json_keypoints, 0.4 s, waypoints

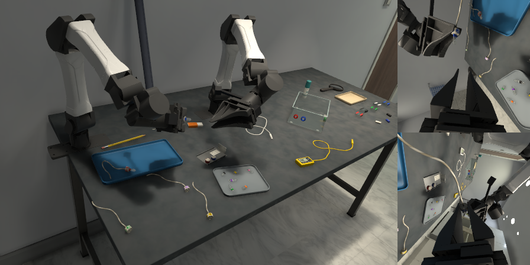R 300 -56 179, 1 95 -30, -39 28 88, 16. L 367 19 183, 15 -90 -40, 12 42 -90, 22. Camera 941 -508 634, -65 54 -54, 57 81 12
{"right": {"points": [299.0, -171.0, 214.3, 306.7, -61.4, 162.7, 292.8, -51.5, 194.3]}, "left": {"points": [349.3, 127.4, 230.5, 369.7, 27.6, 163.7, 364.6, 10.1, 201.4]}}

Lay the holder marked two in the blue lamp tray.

{"right": {"points": [280.7, -179.9, 216.5, 285.1, -95.2, 130.1, 265.2, -79.7, 150.4]}, "left": {"points": [401.4, 103.4, 224.4, 423.7, 39.5, 123.1, 419.5, 8.2, 150.6]}}
